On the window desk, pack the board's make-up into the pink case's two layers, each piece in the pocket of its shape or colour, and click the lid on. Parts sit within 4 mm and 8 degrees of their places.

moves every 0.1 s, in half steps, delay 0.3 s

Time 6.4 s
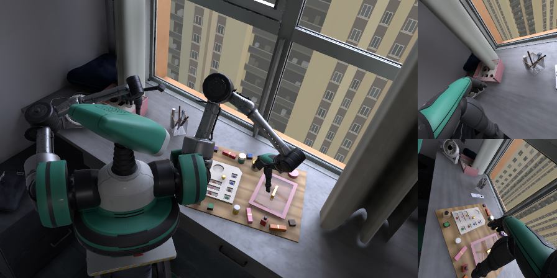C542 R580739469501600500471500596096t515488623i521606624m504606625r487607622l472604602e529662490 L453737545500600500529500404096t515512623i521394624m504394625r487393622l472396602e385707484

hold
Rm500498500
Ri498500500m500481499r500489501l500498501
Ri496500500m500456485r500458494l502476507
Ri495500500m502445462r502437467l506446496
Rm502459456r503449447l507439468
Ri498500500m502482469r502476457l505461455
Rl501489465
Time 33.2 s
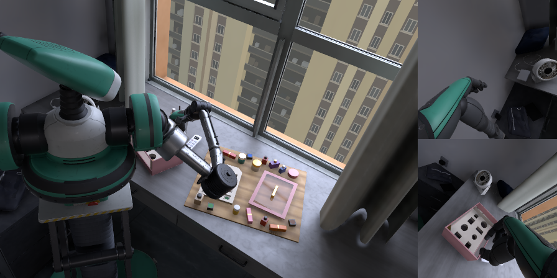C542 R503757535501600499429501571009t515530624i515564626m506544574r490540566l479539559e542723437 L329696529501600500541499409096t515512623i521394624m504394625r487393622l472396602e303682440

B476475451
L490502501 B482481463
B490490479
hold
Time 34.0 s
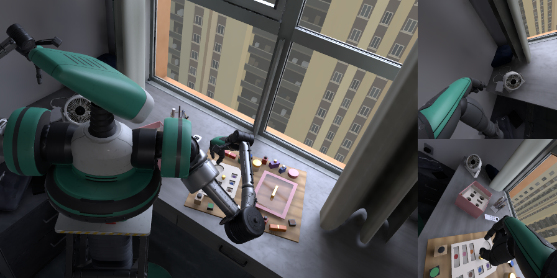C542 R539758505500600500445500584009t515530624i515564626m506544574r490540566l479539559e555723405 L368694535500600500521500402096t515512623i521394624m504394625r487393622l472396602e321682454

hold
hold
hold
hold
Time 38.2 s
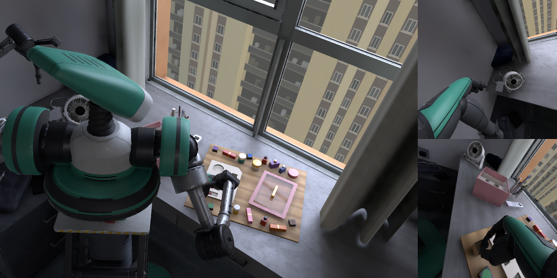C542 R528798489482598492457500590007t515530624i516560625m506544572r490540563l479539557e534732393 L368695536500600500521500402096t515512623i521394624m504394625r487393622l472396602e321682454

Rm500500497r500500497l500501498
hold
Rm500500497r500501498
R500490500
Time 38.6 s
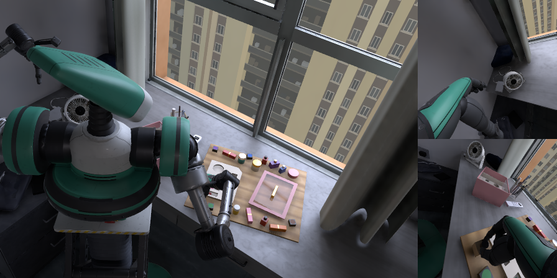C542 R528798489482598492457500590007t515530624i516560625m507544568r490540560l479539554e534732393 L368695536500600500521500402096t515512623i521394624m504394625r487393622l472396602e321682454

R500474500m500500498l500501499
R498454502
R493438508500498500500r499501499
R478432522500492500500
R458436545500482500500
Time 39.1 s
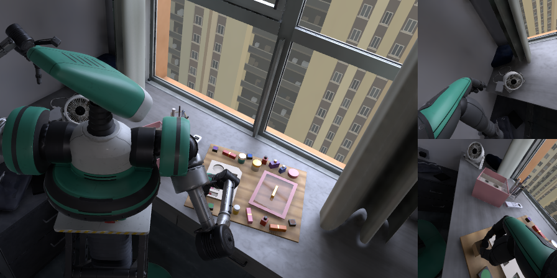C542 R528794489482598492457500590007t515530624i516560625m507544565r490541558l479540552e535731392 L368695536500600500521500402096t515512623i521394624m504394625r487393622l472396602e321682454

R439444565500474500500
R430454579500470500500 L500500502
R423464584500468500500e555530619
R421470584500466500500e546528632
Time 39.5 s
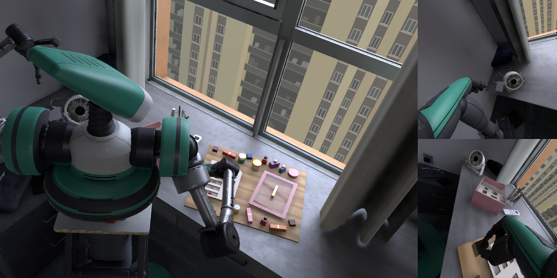C542 R522782495483598491450500586007t515530624i516560625m507544565r490542557l479541552e542732399 L368695535500600500521500402096t515512623i521394624m504394625r487393622l472396602e321682454

R421474584500466500500e531524639
R423478584500468500500e515520642
R421482586500468502500e493520640
R419486586500466502500e471522638
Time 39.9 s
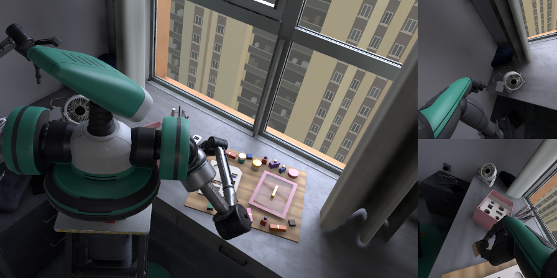C542 R507775511486598487431500573007t515530624i516560625m507544565r490542557l479541552e552737425 L368695536500600500521500402096t515512623i521394624m504394625r487393622l472396602e321682454

R417488588502466502500
R417492588502466502500
R417496588502466502500
R417500588502466502500
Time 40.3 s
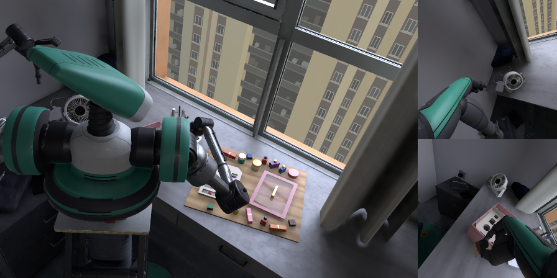C542 R491771528490598483416501555007t515530624i516560625m507544565r490542557l479541552e548741453 L368695536500600500521500402096t515512623i521394624m504394625r487393622l472396602e321682454

R419506584502468502500
R424512578502470502500
R437522563502474502500
R457532543502482502500
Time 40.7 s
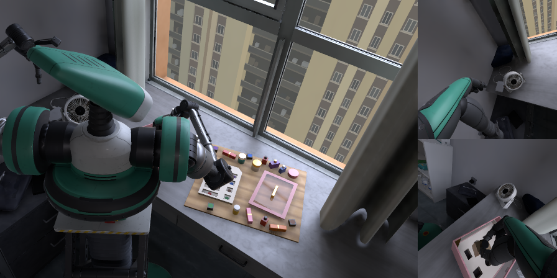C542 R475771545494598481406501533007t515530624i516560625m507544565r490542557l479541552e533740477 L368695536500600500521500402096t515512623i521394624m504394625r487393622l472396602e321682454

R476548522
R489566507502498500500
R496570500
R500562498
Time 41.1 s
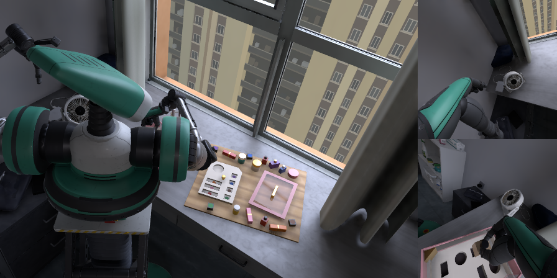C542 R464776557497598480402500518007t515530624i516560625m507544565r490542557l479541552e521736489 L367695536500600500521500402096t515512623i521394624m504394625r487393622l472396602e321682454

R500540500
hold
R500504500
hold
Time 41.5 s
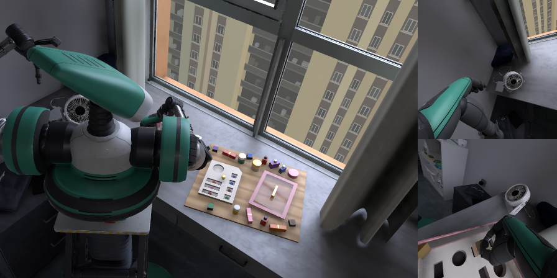C542 R463789557497598480402500517007t515530624i516560625m507544565r490542557l479541552e518738488 L368695536500600500521500402096t515512623i521394624m504394625r487393622l472396602e321682454

hold
R496500502502500500500
R492500503
R492502501
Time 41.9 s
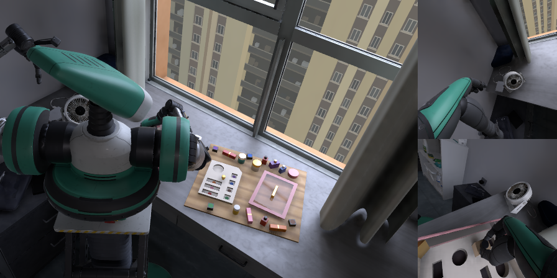C542 R463790557497598481402500518007t515530624i516560625m507544565r490542557l479541552e518738488 L368695536500600500521500402096t515512623i521394624m504394625r487393622l472396602e321682454

R496504500
R498508500
R500512500
R500512500
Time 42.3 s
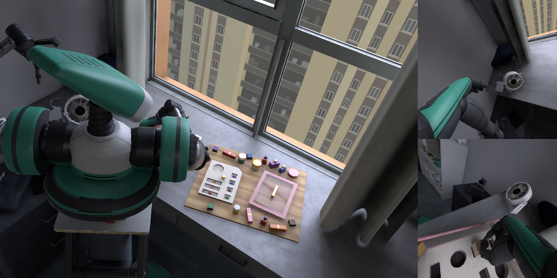C542 R462791558497598482402500518007t515530624i516560625m507544565r490542557l479541552e517738488 L368695536500600500521500402096t515512623i521394624m504394625r487393622l472396602e321682454

R500512498
hold
R500502500
hold
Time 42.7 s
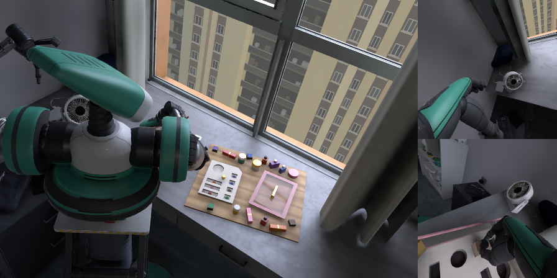C542 R462794558497598482402500518007t515530624i516560625m507544565r490542557l479541552e517738488 L368695536500600500521500402096t515512623i521394624m504394625r487393622l472396602e321682454

hold
hold
R500508500
R500516500
R500518498
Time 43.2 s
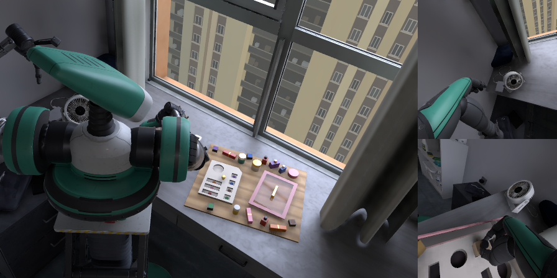C542 R462794558497598482402500518007t515530624i516560625m507544565r490542557l479541552e516738488 L368695536500600500521500402096t515512623i521394624m504394625r487393622l472396602e321682454

R500512500
Rt502508498r500501500
hold
hold
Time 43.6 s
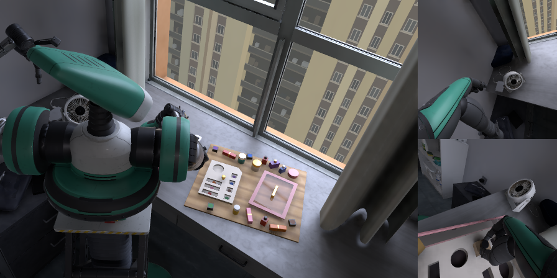C542 R462797558497598482402500518007t515530624i516560625m507544565r490542557l479541552e516738488 L368695536500600500521500402096t515512623i521394624m504394625r487393622l472396602e321682454

Rt500504499i500497499
Rt499500500i500499500r500499500
Rt499499500i500501500
Rt500498500i500502500
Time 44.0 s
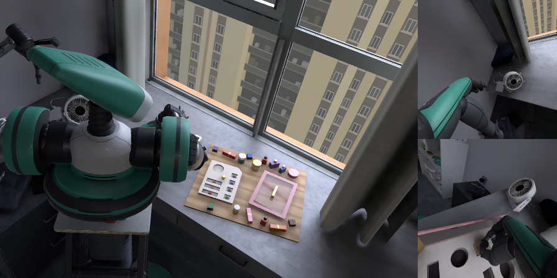C542 R462797558497598482402500518007t516530624i516560625m507544565r490542557l479541552e515738488 L368695536500600500521500402096t515512623i521394624m504394625r487393622l472396602e321682454

Rt500498500i500502500
Rt500497500i500503500
Ri500505500m500500502r500500502l500500502
Rt500499500m500498504r500500503l501498503
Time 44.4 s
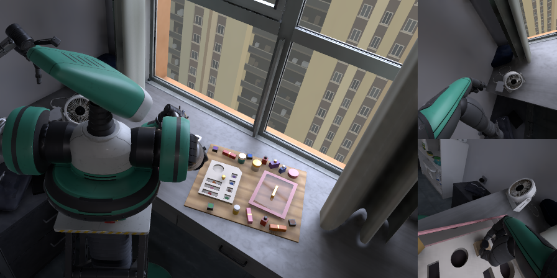C542 R462797558497598482402500518011t515528624i516563626m507544565r490541558l479541552e515738488 L368695536500600500521500402096t515512623i521394624m504394625r487393622l472396602e321682454

Rm500497505r500499503l500499505
Rm500498504r500500502
Ri499500500m500500502r500500502l500500503
Rm500500502r500500502
Rm500500502r500500502l500500502
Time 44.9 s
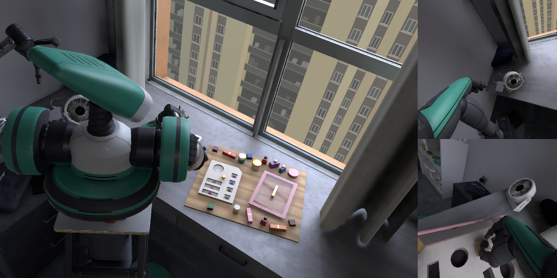C542 R462797558497598482402500518013t515526624i516568626m507542569r490541561l479539556e515738488 L368695536500600500521500402096t515512623i521394624m504394625r487393622l472396602e321682454

Rr500500502
R500490498m500501502r500500502
R500472498r500500502
R502452500
R502440500m499501501r500499501
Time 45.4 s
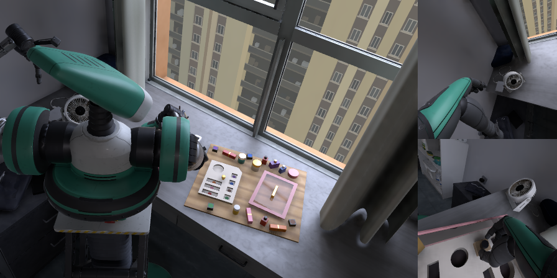C542 R462797558497598482402500518013t515526624i515568626m507542572r490541564l478540559e516738488 L368695536500600500521500402096t515512623i521394624m504394625r487393622l472396602e321682454

R514444499502506500500
R536458497502512500500m500501501
R565472493502520498500m500501501
R587478491504526498500
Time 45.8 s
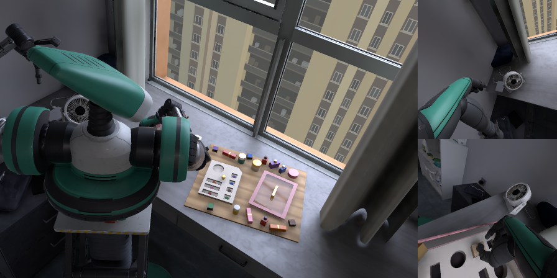C542 R463786558496598483402500519014t515526624i515568626m506543573r490540566l478540559e519738487 L368695536500600500521500402096t515512623i521394624m504394625r487393622l472396602e321682454

R603484488506532498500
R611486489506534498500
R613490489506536496500
R613492489506536496500
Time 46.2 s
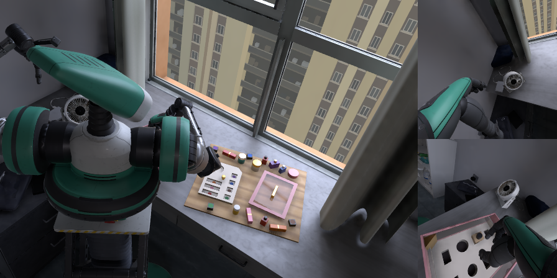C542 R479782556495599486407500536014t515526624i515568626m506544574r490540566l478540559e532740478 L368695536500600500521500402096t515512623i521394624m504394625r487393622l472396602e321682454

R613494487506536494500
R613494489506534494500
R613496489504534494500
R613496489504536494500
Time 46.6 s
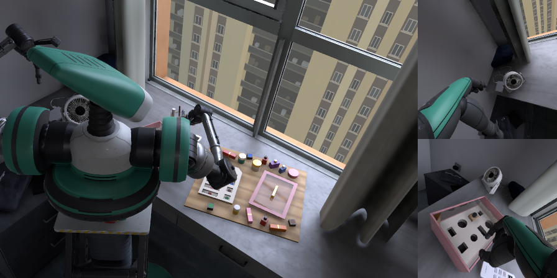C542 R501780554494600493419499558014t515526624i515568626m506544574r490540566l478540559e545739465 L368695536500600500521500402096t515512623i521394624m504394625r487393622l472396602e321682454

R611496489504536494500
R611498489504536494500
R613500489504536494500e519490457
R613502489505536492500
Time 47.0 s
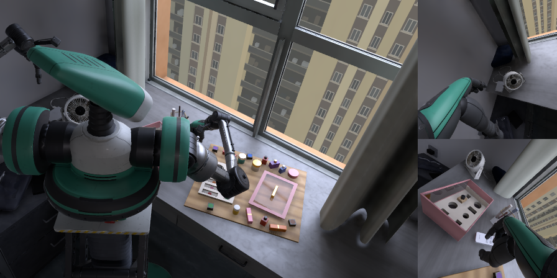C542 R524779552496600497435500576014t515526624i515568626m506544574r490540566l478540559e553736454 L368695536500600500521500402096t515512623i521394624m504394625r487393622l472396602e321682454

R611502491503536492500
R611502491503536492500
R613502491503536492500
R613504489503536490500
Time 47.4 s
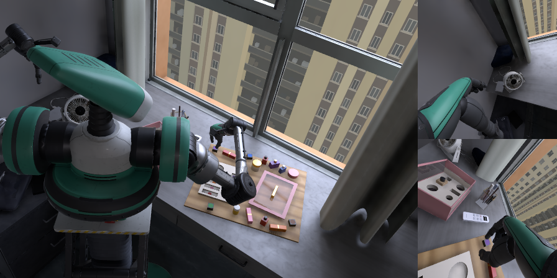C542 R547780550500600501457499590014t515526624i515568626m506544574r490540566l478540559e557734446 L368695536500600500521500402096t515512623i521394624m504394625r487393622l472396602e321682454

R613504491503536490500
R611506491501536492500
R613506491501536492500
R613506491501536492500
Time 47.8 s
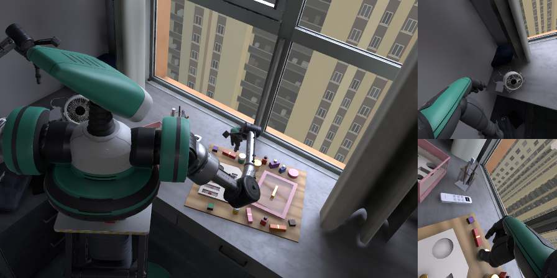C542 R570781548506600502481499598014t515526624i515568626m506544574r490540566l478540559e559732442 L368695536500600500521500402096t515512623i521394624m504394625r487393622l472396602e321682454

R611508491501536490500
R611510491499536490500
R611514491499536492500
R613514493499536492500
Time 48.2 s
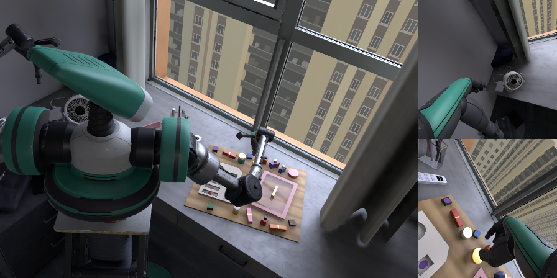C542 R593782547511599500505500600014t515526624i515568626m506544574r490540566l478540559e560730444 L368695536500600500521500402096t515512623i521394624m504394625r487393622l472396602e321682454

R607518492499534492500
R599522492499532492500
R579528494498526494500
R554530496498518494500
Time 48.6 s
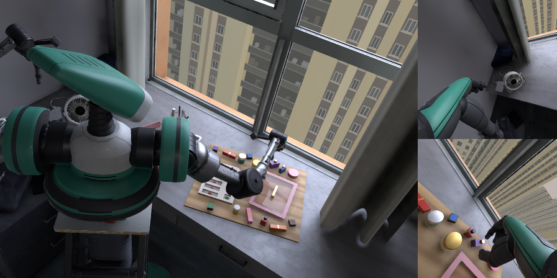C542 R616785545515599495530500596014t515526624i515568626m506544574r490540566l478540559e561728452 L368695536500600500521500402096t515512623i521394624m504394625r487393622l472396602e321682454

R528524498498510496500
R510512501
R502502500
hold
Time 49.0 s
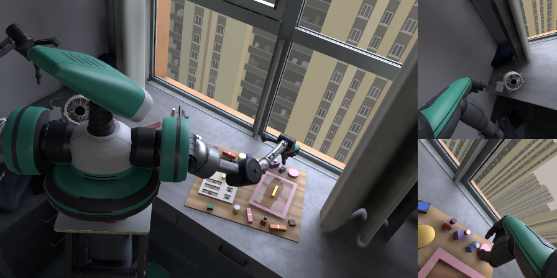C542 R628791544517598492542500591014t515526624i515568626m506544574r490540566l478540559e560725461 L368695536500600500521500402096t515512623i521394624m504394625r487393622l472396602e321682454

hold
R498514502t500501500i500498500
R496530502500498500500
R494540502
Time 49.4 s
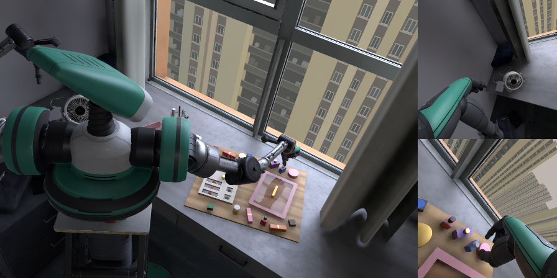C542 R628791543517598492543500590014t515526624i515568626m506544574r490540566l478540559e560725461 L368695536500600500521500402096t515512623i521394624m504394625r487393622l472396602e321682454

R498536502
R498524500
hold
hold
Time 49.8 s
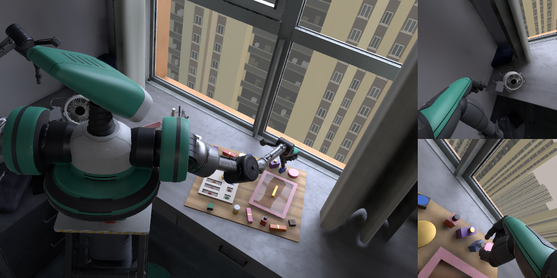C542 R627798544517598492542500591013t515527624i515566626m506544574r490540566l478540559e558726465 L368695536500600500521500402096t515512623i521394624m504394625r487393622l472396602e321682454

hold
hold
Rt500503500i500496500
Rt500505500i501494500
Ri501493500
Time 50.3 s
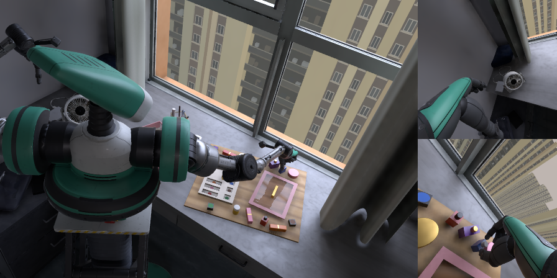C542 R627799544517598492542500591012t515527624i515566626m506544574r490540566l478540559e557726465 L368695536500600500521500402096t515512623i521394624m504394625r487393622l472396602e321682454

Rt500504500i501493500
Rt500504500i501494500
Rt500504500i501493500
Rt500502499i500496498
Rt500506498i501492497m500500498r500501498l501500499
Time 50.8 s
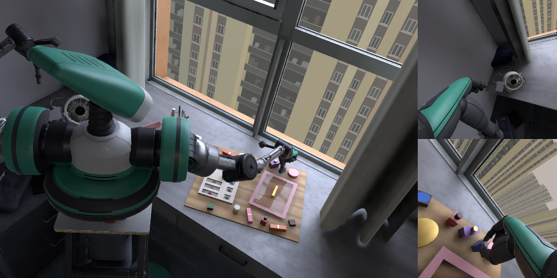C542 R627799544517598492542500591004t515532624i516558626m506544574r490540566l478540559e557726465 L368695536500600500521500402096t515512623i521394624m504394625r487393622l472396602e321682454

Rt501508497m500500497r500500497l501500497
Rt501509498i501492498m500500497r500500497
R500500500m500500497r500500497
Rm500500497r500500497l500500498
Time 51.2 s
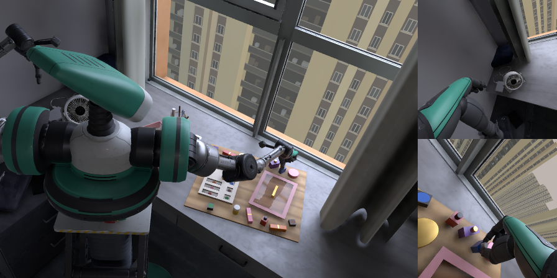C542 R627799544517598492542500591002t515532624i516556626m506544573r490540565l479540559e557726465 L368695536500600500521500402096t515512623i521394624m504394625r487393622l472396602e321682454

Rm500500497r500500497l500500498
hold
Rm500500497r500501498l500501498
hold
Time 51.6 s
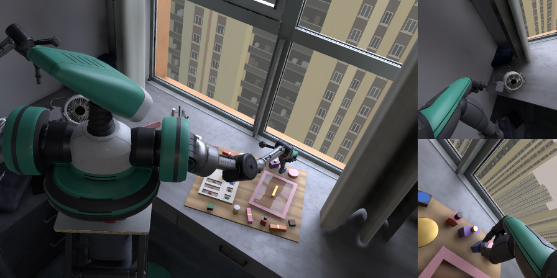C542 R627799544517598492542500591002t515533625i516556626m506544569r490540561l479540555e557726465 L368695536500600500521500402096t515512623i521394624m504394625r487393622l472396602e321682454

hold
Rm500501498r500501499l500501499
R500498500
R500484500
R498466500
R490448499
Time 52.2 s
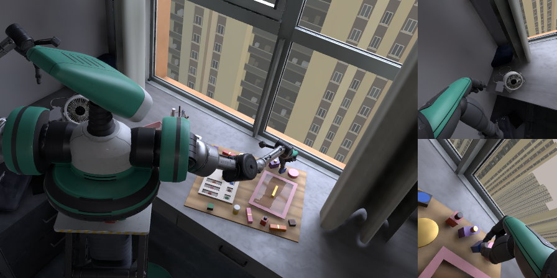C542 R627799544517598492542500591002t515533625i516556626m506545565r490541558l478541553e557726465 L368695536500600500521500402096t515512623i521394624m504394625r487393622l472396602e321682454

R474442500
R446444498
R420450498500498500500
R400458496
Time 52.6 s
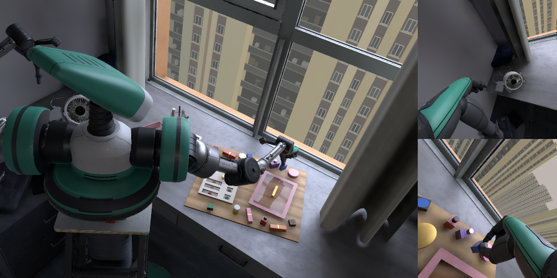C542 R625790544518598492542500591002t515533625i516556626m506545565r490542558l478542552e560727458 L368695536500600500521500402096t515512623i521394624m504394625r487393622l472396602e321682454

R390466497
R386474497
R386478497
R386480495
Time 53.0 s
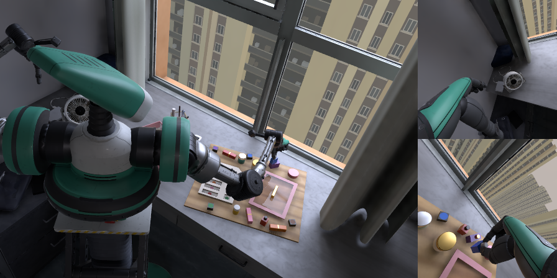C542 R607781543518598493541499591002t515533625i516556626m506545565r490542558l478542552e560730445 L368695536500600500521500402096t515512623i521394624m504394625r487393622l472396602e321682454

R386482495
R386484495
R386486497
R384490497
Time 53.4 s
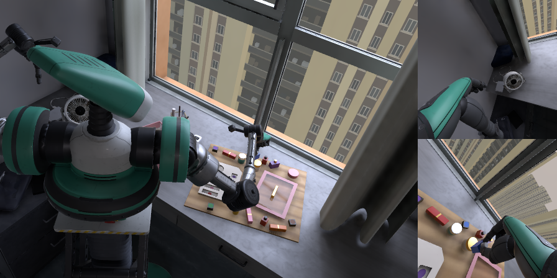C542 R585777542518598493542499591002t515533625i516556626m506545565r490542558l478542552e557734439 L368695536500600500521500402096t515512623i521394624m504394625r487393622l472396602e321682454

R386490497
R386490495
R386490495
R386492495
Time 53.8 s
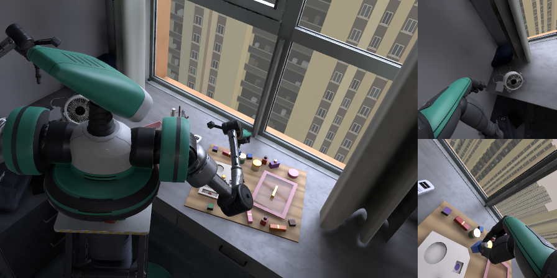C542 R562774541518598493542499591002t515533625i516556626m506545565r490542558l478542552e552739438 L368695536500600500521500402096t515512623i521394624m504394625r487393622l472396602e321682454

R386494497
R386496497
R386496495
R386498495
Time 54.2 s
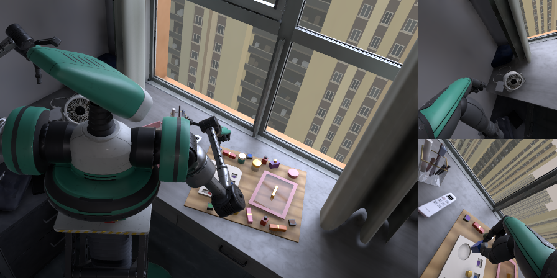C542 R539772540518598493542499591002t515533625i516556626m506545565r490542558l478542552e546744442 L368695536500600500521500402096t515512623i521394624m504394625r487393622l472396602e321682454

R386498495
R386500495e451520540
R386502495
R388506497
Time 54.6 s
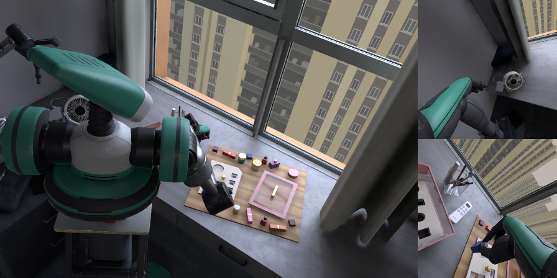C542 R516772539518598493541499591002t515533625i516556626m506545565r490542558l478542552e537749448 L368695536500600500521500402096t515512623i521394624m504394625r487393622l472396602e321682454

R388510497
R396514496
R410518495
R438526497
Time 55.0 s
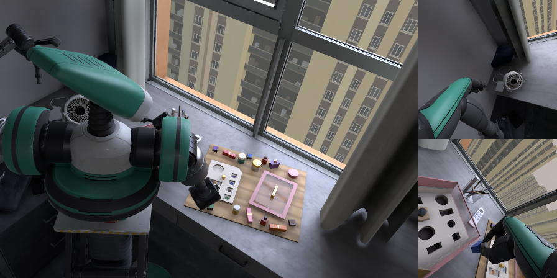C542 R493773538518598493541499591002t515533625i516556626m506545565r490542558l478542552e525753456 L368695536500600500521500402096t515512623i521394624m504394625r487393622l472396602e321682454

R464536499
R486554499
R496568498
R500564500e509502487
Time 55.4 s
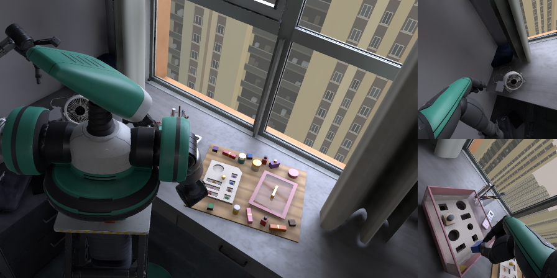C542 R479778538518598493541499591002t515533625i516556626m506545565r490542558l478542552e516755458 L367695536500600500521500402096t515512623i521394624m504394625r487393622l472396602e321682454

R500550500
R502528500
hold
hold
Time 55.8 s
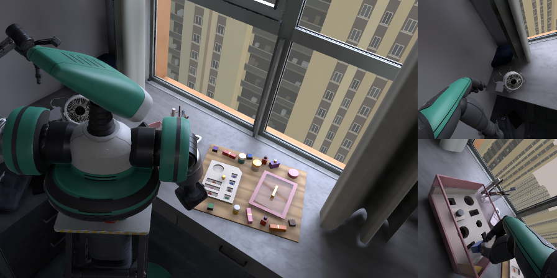C542 R478790538518598493541499591002t515533625i516556626m506545565r490542558l478542552e517755455 L368695536500600500521500402096t515512623i521394624m504394625r487393622l472396602e321682454

hold
R500498500
hold
hold
R500498500
